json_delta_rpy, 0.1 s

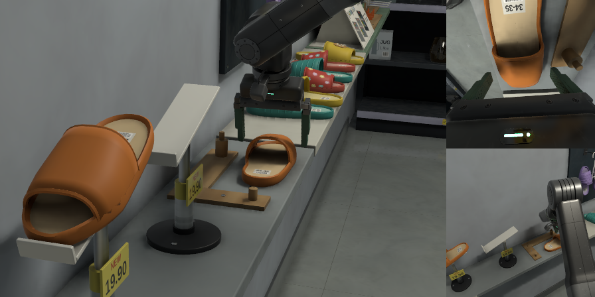R 232 -618 51, -18 -21 -96, 78 -63 -1, 110. Camera 900 554 464, -41 -86 -31, -90 43 2

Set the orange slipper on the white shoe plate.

{"arm": {"position": {"x": 0.1, "y": 0.4, "z": -8.7}}}
